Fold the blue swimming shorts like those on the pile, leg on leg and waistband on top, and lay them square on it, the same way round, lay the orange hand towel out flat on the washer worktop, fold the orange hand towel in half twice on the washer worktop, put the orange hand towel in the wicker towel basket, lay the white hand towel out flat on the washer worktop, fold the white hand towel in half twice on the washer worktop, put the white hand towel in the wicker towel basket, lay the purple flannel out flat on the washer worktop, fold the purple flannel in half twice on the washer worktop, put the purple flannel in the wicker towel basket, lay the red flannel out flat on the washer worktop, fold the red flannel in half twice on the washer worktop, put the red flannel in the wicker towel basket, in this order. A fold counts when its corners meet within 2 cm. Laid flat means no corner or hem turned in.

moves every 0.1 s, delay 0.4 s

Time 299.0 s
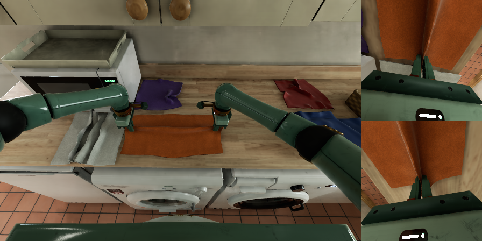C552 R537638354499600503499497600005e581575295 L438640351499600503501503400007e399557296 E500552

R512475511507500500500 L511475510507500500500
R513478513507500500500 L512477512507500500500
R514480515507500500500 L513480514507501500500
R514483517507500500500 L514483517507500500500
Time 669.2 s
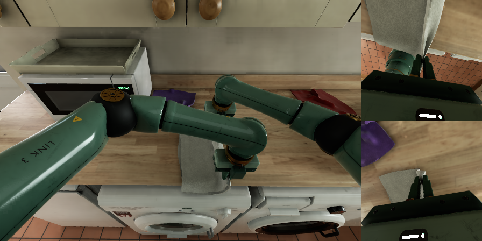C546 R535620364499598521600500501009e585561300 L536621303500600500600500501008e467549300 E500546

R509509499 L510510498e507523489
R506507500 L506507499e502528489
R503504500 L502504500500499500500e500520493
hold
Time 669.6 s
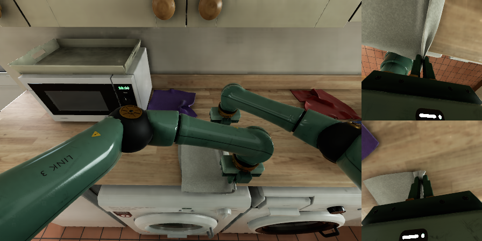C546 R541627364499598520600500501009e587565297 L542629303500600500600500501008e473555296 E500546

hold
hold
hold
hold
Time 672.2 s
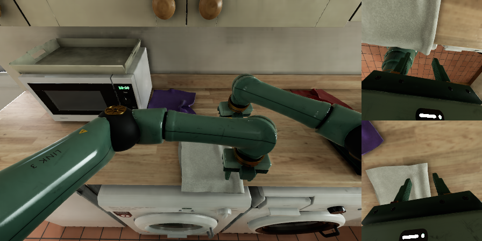C546 R546613360500597525599497511055e596558295 L542615301508600500599492491056e465555300 E500546

L499500500 B500499500
R498499500 L498500500 B500498500
R496499500 L496500500 B500496500
R494500500 L494499499 B500494500
R492500499 L492499499 B500492500
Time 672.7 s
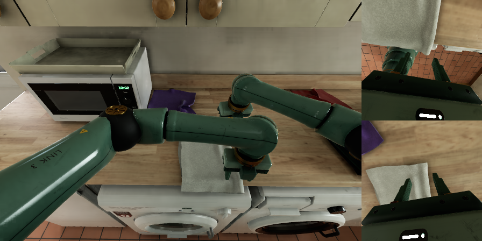C546 R546613360500597524599497511055e596558295 L541615301508600500599492491056e465555300 E500546

R491500499 L491500500 B500491500
R489499499 L489500500 B500489500
R487499500 L487500500 B500488501
R486499500 L487499499 B500486501
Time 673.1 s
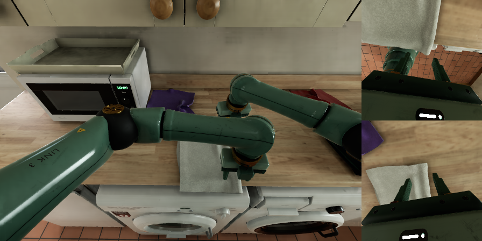C546 R543613360500597524599497511055e594558296 L539615301508600500599492491056e463555300 E500546

R486500499 L486499499 B500485500
R485500499 L485500500 B500485500
R484500499 L484500500 B500484500
R484499499 L484500500 B500483501
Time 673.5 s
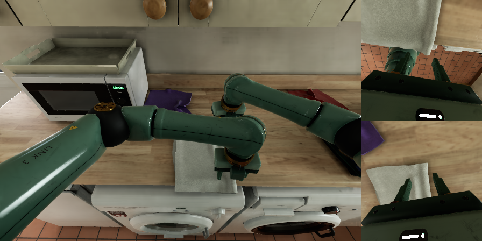C546 R538613360500597524599497511055e591558298 L534615301508600500599492491056e457554302 E500546

R485499499 L485500499 B500484501
R485499500 L485500499 B500484500
R484499500 L484499500 B500485500
R485499499 L485499500 B500486501
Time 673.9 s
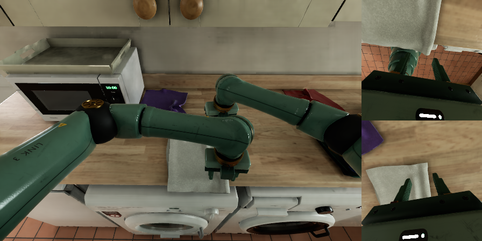C546 R532613360500597524599497511055e587559299 L528615301508600500599492491056e452554303 E500546

R487500499 L486500500 B500486500
R488500499 L488500500 B500487500
R490499500 L490500500 B500489500
R491499500 L491500499 B500491500
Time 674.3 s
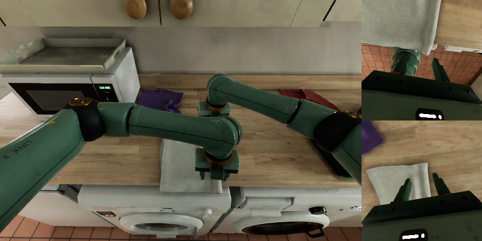C546 R525613359500597524599497511055e581559302 L521615301508600500599492491056e444554305 E500546

R492499499 L492500499 B500493501
R494499499 L494499500 B500495501
L496499500 B500496500
hold
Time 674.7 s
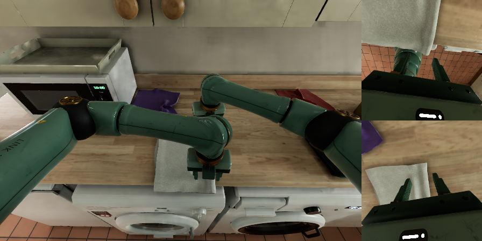C546 R520613359500597524599498511055e577559303 L516615301508600500599492491056e440553305 E500546

hold
hold
hold
hold
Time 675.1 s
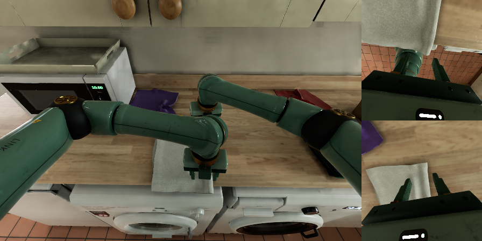C546 R519613359500597524599498511055e576559303 L514615301508600500599492491056e438553305 E500546

R500500500
hold
hold
hold
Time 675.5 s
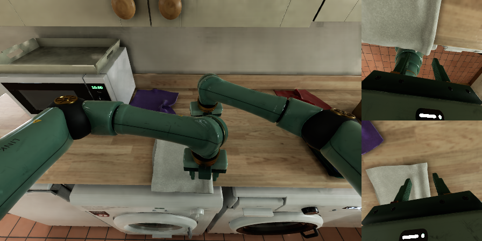C546 R519613359500597524599498511055e577559303 L514615301508600500599492491056e438553305 E500546

hold
R500498499 L500498499
R500493499e499494499 L500493499e501483501
R500485500e498487497 L500486500e502468501
R500478499e497481497 L500478500e503460500
R500474498e498479497 L500474499e502460499
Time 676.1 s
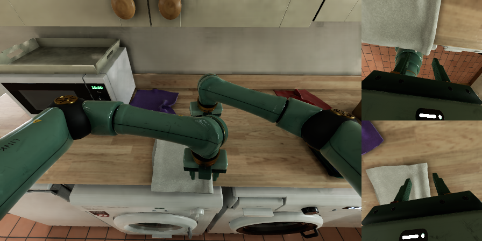C546 R519613359500597524599498511055e576559303 L514615301508600500599492491056e438553305 E500546

R500473499e498478497 L500473499e502462498
R500477500e498479497 L500476500e502467498
R500480500e498480497 L500479500e501471498
R500481499e498481497 L500481499e501474498
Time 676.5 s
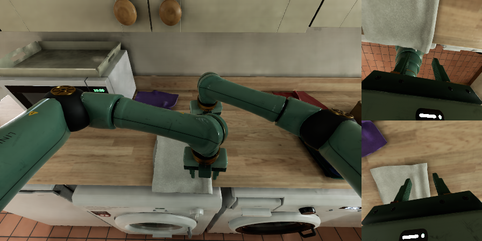C546 R519612361500597525599498511055e576559303 L514614302508600500599492491056e439547307 E500546

R500479500e498480497 L500479499e502473498
R500479500e498481497 L500479499e502472498
R500479499e498481498 L500479500e502472498
R500480499e498482498 L500480500e502473498
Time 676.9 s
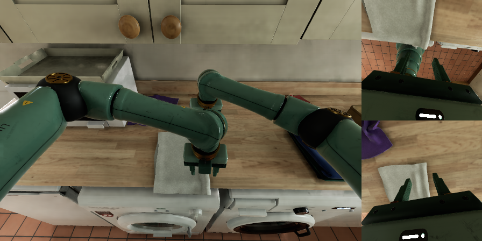C546 R519611363500597524599498511055e575558304 L514613304508600500599492491056e440540307 E500546

R500483500e497484497 L500482500e502474498
R500489500e497488497 L500488499e503479498
R500495499e498495498 L500495499e502487499
R500499499
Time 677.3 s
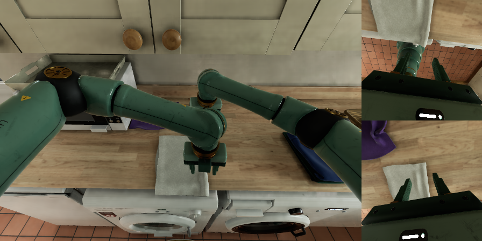C546 R519611364500597524599498511055e574559304 L514613305508600500599492491056e441537308 E500546

hold
hold
hold
R502500493501497499503 L493501498502504501500
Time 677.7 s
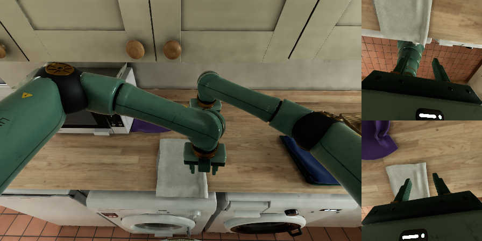C546 R519614365500597524599497511055e573562304 L514616306508600500599492491056e442537308 E500546

R504503486502493498505 L485504497504508502504
R505506480503489496500 L479506497505511503500
R505507477503487495503 L475508496506513503500
R506508475503486495500 L474509496506514504500
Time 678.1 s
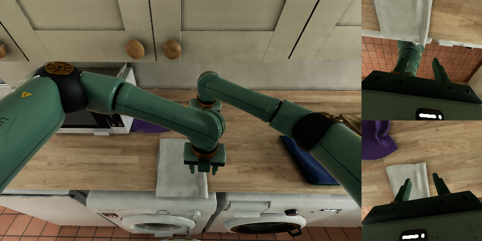C546 R519614364500597525599497511056e574562304 L514615306508600500599492491056e441537308 E500546

R505508475503486496500 L475509496506514504505
R505510475503486496500 L477510496507514504500
R504510475503486495505 L478511496507515504500
R503510476503486495500 L479511497507515504500
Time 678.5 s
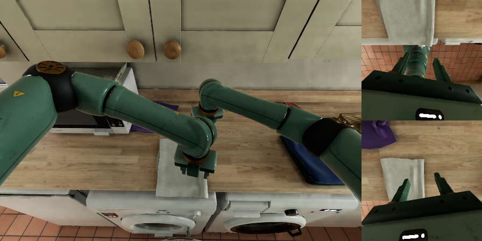C546 R521616356501596529596491527063e582565300 L505618304505600507596498473060e435537308 E500546

R503510476503486495500 L480511497507514504505
R501511476504486495500 L483511497507514504500
R501512477504487495505 L485512497507514505500
R501512477505488494500 L486512498507513505500
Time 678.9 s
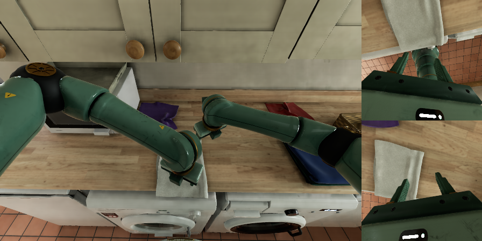C546 R524621345501594534587482546068e589568296 L495623303501599516588507453065e430538308 E500546

R500513477506488493500 L486512498508513506505
R499513476506488493500 L486513498509512506500
R499513475506488492504 L488514497508512506500
R499514475507488492500 L489514498508513506500
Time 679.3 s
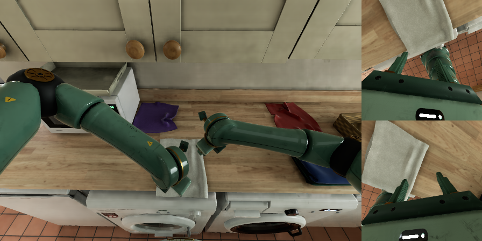C546 R524626335500592540575473561073e593571292 L488628301499596526575518437070e428540308 E500546

R499514476507488493500 L489514498509513507504e501519498
R498515477506488493500 L490515498509512506500e495527496
R497516477506488492505 L491516498508512506500e492530494
R497517478507488492500 L491517499508512506500e492530492
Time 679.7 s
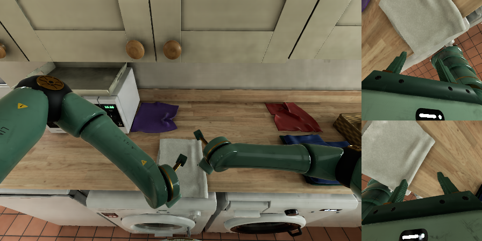C546 R524631325502587549559459570077e594576289 L482634301497592538560532427075e430544308 E500546

R497518480507488493500 L493517499509513506505e493529491
R496518481507488493500 L494518499509513506500e493529489
R496519482507488492504 L496519500509512506500e493529488
R496521485508490492500 L496521500511510507500e496533485
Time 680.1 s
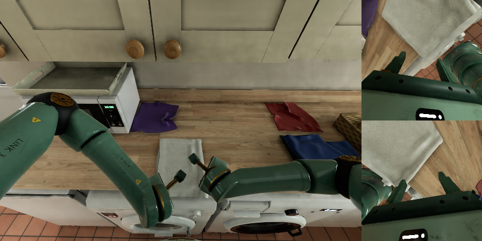C546 R524638315502581558541446574082e593581285 L478641300497587550542546422079e428556305 E500546

R496523487509492493500 L497522501512508507504e498536482
R496524488510493493500 L498523501513507506500e497538478
R496526488510494493503 L497524500513506506500e496537475
R496524490509495494500 L497523500512506506500e498532476
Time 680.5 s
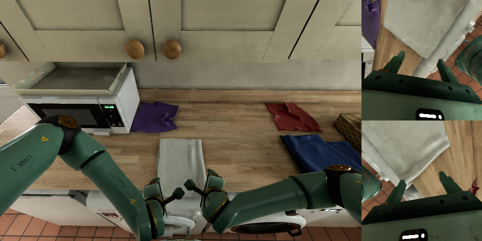C546 R522646307500575567521435573086e589587282 L476649300499579561522560423084e425569300 E500546

R497521493507495495500 L498521500510505505500e500526480
R498516495505496496500 L500516500507504504500e501519484
R499512496504497497500 L501511500505503502500e501512489
R500506498 L500506500503501501500
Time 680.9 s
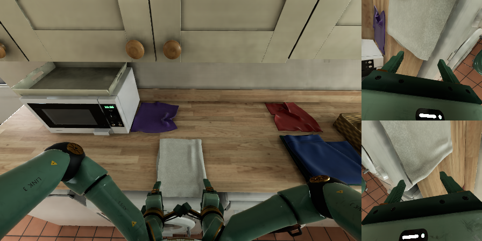C546 R520658303500564577507423564089e582594278 L475659300499566575508575434088e425584290 E500546

hold
hold
R500500500
hold
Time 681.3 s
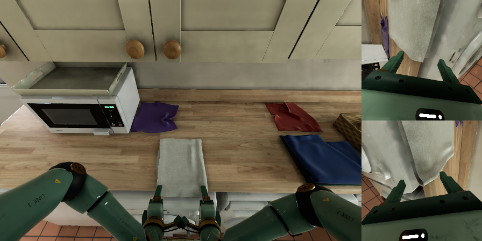C546 R520664301499558582499418558089e579597276 L475666300500558581500581442088e425590285 E500546

hold
hold
R499500500
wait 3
R500502504500500500503 L500502504500500500505
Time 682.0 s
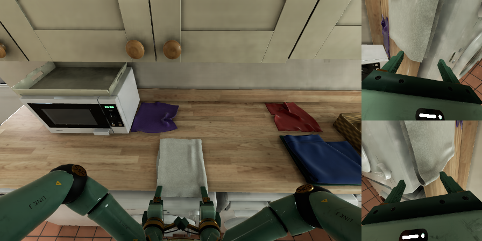C546 R520664301499558581499419558089e579597276 L475666300499558581500581442088e425590285 E500546

R500503509500500500505 L501505509500500500510e499500500
R500503513 L502505514e497501499
R500502515 L501504516e495500499
R500500517 L500501518e494499499
R500499517 L501500518e493498500
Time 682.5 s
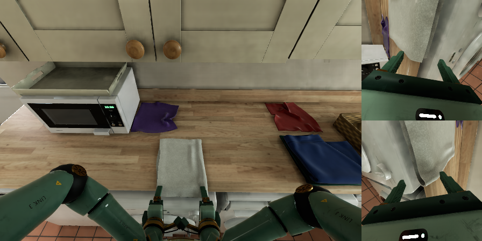C546 R520665301499558581499419558092e578597277 L475666301499558581501581442094e426590285 E500546

R500499516 L500499516e495498501
R501499513 L500498513e495498501
R501498510 L500498511e496498500
R500499507 L500499507e497499499
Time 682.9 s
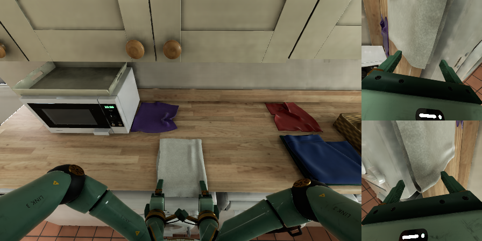C546 R519666309499558581499419558094e577594281 L475668309499558581500581442098e423590285 E500546

L500499503e498500499
R500499501
L500500500
hold
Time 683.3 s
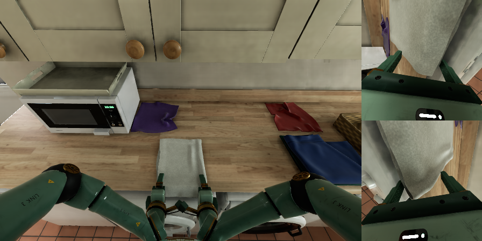C546 R520665314499558581499419558094e576592283 L475668314499558581500581442098e422590285 E500546

hold
hold
R500498498500500500495 L500498498500500500496
R500497496500500500488 L500496496500500500486e494503496
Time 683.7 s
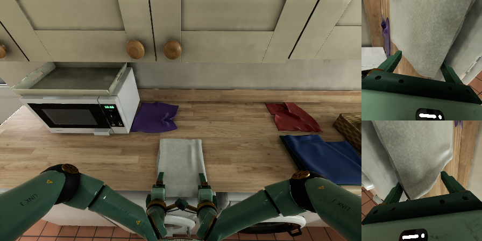C546 R520665315499558581499419558094e576592283 L475668315499558581500581442098e421590285 E500546

R500495495 L499495494
R500494494500500500489 L499494492500500500486
R500495493 L500494491
R500496493500500500487 L500495491500500500485
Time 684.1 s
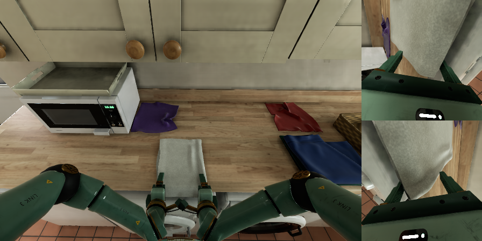C546 R520665314499558581499419558082e577592283 L475667314499558581500581442084e421590284 E500546

R500496493 L500496491
R500495492500500500481 L500496491500500500481
R500496492 L500495491
R500496492500500500476e500501499 L500495492501500500477
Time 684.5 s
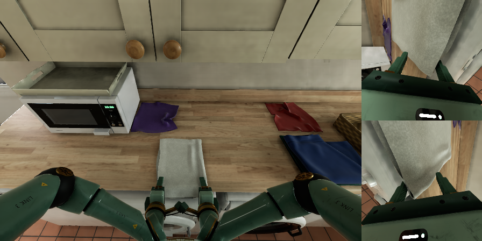C546 R520662311499558581499419558058e578592282 L475665311500558581500581442055e418591282 E500546

R500497493 L500496493
R500498494501500500493 L500497494500500500493
R500500495 L500499495
R500502497500500500497 L500501497
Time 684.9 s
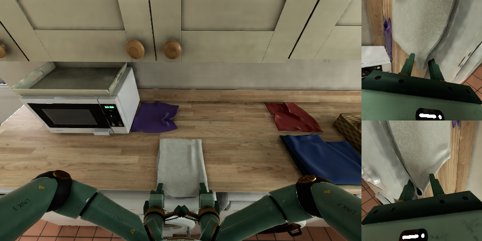C546 R520661308499559581499419559015e579593281 L475663307500558581500581442014e417592281 E500546

hold
hold
R500500499
hold
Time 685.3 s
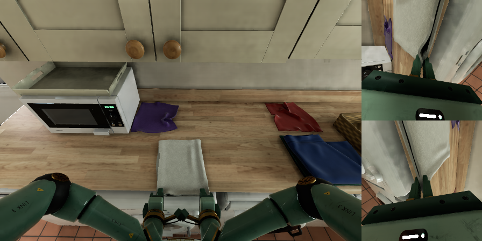C546 R520661306499558581499419558006e579594280 L475662305500558581500581442008e416593280 E500546

L500500499
hold
hold
hold
hold
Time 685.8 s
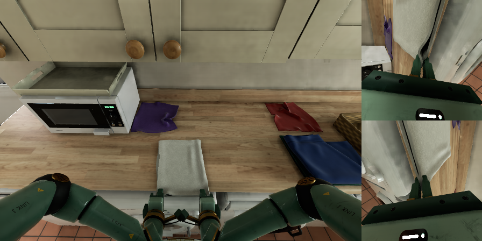C546 R520661306499558581499419558006e579594280 L475662305500558581500581442008e416593280 E500546

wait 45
R500492501498500500500 L499492502499500500500
R500483502497500500500 L499483504497500500500e493490508
R500475504495500500500 L500476506495500500500e491485512
R501470506494501500500 L500471507494500500500e489483512
R501469506494501500500 L499469507494500500500e488482511
R501469506494500499500 L499469507493500500500
R500469507493500500500e509483511 L500470508492500500500
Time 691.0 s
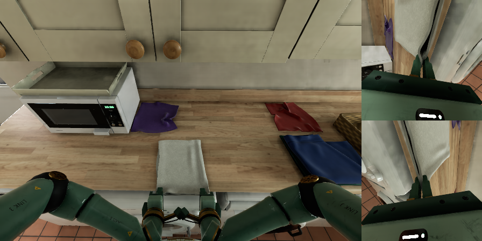C546 R520656306499561579499421561006e583591282 L475658306500561580500580439008e414589282 E500546

R501469508492501500500e508482512 L500470509492500500500
R501469509491501500500 L500470509492500500500
R500469508491500500500 L500470508492499501500
R500468507492500500500 L500470506492499501500
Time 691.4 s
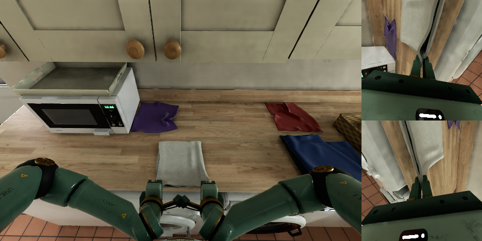C546 R520643309499568573499427568006e587584286 L475645309500568573500573432008e409581287 E500546

R500468505492500500500e503481511 L500469505492500500500e495477511
R500468504492500500500e501480512 L500469504492500500500
R500468503493501500500e500480512 L500469503493500500500
R500467503494501500500 L500469502494500500500
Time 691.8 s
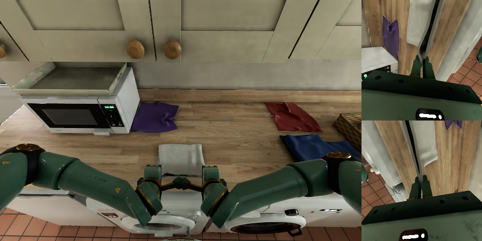C546 R520629312499577564499436577006e590577290 L475632313499577564500564423007e405574291 E500546

R500466502495500499500 L500468502495500500500
R500466501495500499500 L500468501495500500500
R500467501495500500500 L499467501495500501500
R500467500495500500500 L500467500496500501500
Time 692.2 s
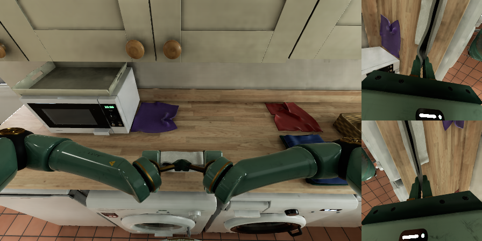C546 R520615314499583556500444583006e591568295 L475618314500583556500556417007e404563295 E500546

R500467500 L500467499
R500470499 L500471499499499500500
R500475499499500500500 L500475499
R500481500 L500481500499500500500
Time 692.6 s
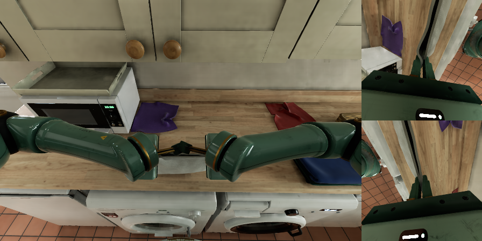C546 R520601314499587550499450587006e591556300 L475604315500587550500550413007e404552299 E500546

R500486500 L500486500
R500492500 L500493500
hold
hold
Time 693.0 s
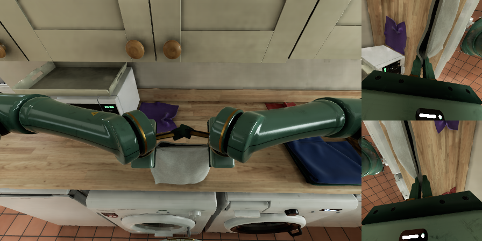C546 R520589314499588548499452588006e590546302 L475592315500587548501548413007e404543301 E500546

hold
hold
hold
hold
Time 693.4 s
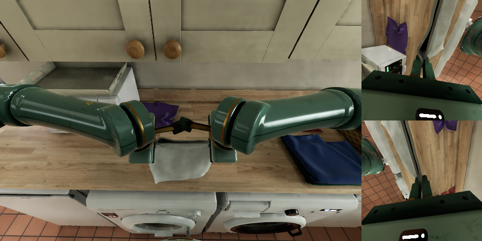C546 R520586314499588548499452588006e590544303 L475590315500588548501548412007e404541301 E500546

hold
hold
hold
hold
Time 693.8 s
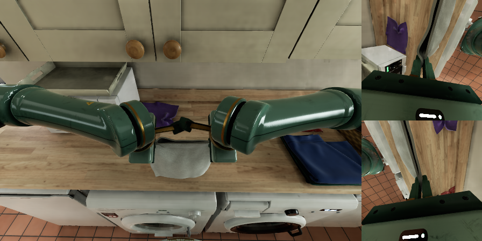C546 R520586314499588548499452588006e590544303 L475590315500588548501548412007e404541301 E500546

hold
hold
hold
hold
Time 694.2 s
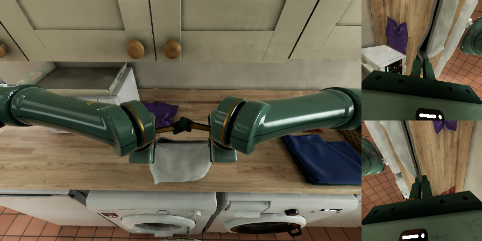C546 R520586314499588548499452588006e590544303 L475590315500588548501548412007e404541301 E500546

hold
hold
hold
hold
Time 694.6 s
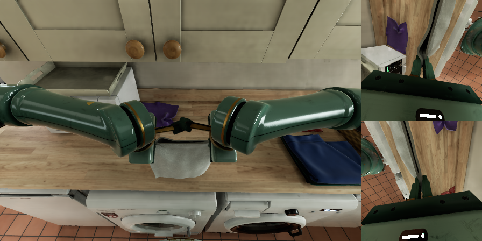C546 R520586314499588548499452588006e590544303 L475590315500588548501548412007e404541301 E500546

hold
hold
hold
hold
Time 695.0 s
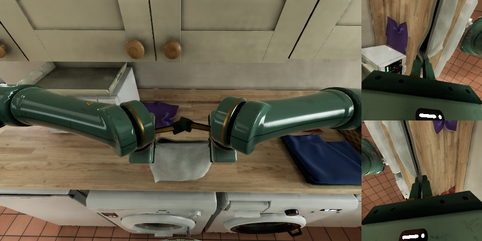C546 R520586314499588548499452588006e590544303 L475590315500588548501548412007e404541301 E500546

hold
hold
hold
hold
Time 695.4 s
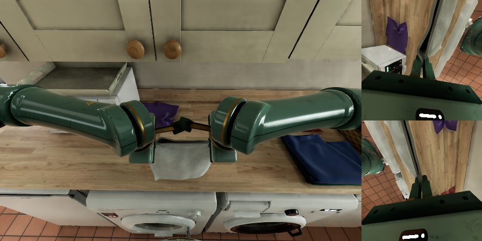C546 R520586314499588548499452588006e590544303 L475590315500588548501548412007e404541301 E500546

hold
hold
hold
R500506501 L500506502
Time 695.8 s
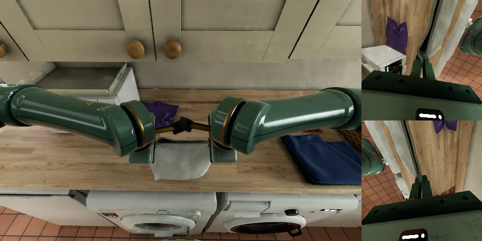C546 R520586314499588548499452588006e590544303 L475590315500588548501548412007e404541301 E500546

R500513504 L500512504501500500500
R500516509501501500500 L499515509
R501515514503501500500e502522495 L499515514502500500500
R501513518503500500500 L500513519503500500500
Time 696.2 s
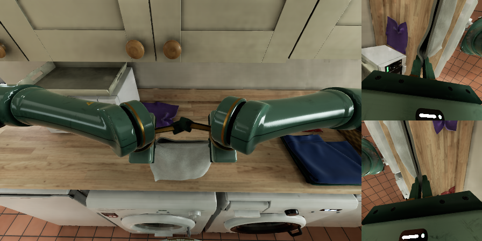C546 R520587314499588548499452588006e590545303 L475590315500588548501548412007e404542301 E500546

R501511522503500500500 L500510522503500500500
R500509524504500500500 L500509524503500500500
R500509524 L500508524503500500500
R500508523503499500500 L500507524503500500500
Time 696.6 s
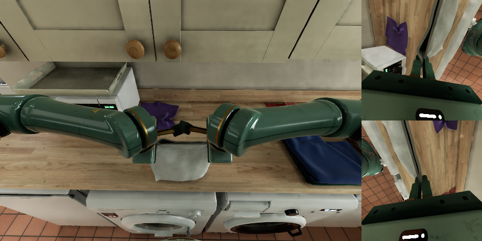C546 R520593319500587550499450587006e591553301 L475597320500587550501550413007e403549299 E500546

R500508523503499501500 L500507523503500500500
R501509522504500501500 L501508523504500500500
R501509522504500500500 L501509522
R500510522503500500500 L500511522503501499500
